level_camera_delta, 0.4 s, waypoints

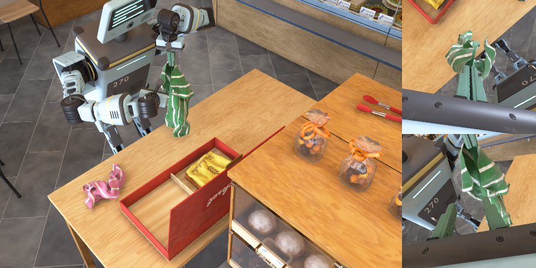R -206 1022 1338, 8 33 94, 97 20 -15, 46. L -148 967 1459, -1 100 0, -97 -1 23, 2. Base. Camera 1433, -1 69 72, 100 2 0

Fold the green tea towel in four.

R502503516509491511493 L493500508500500500499 B500500500
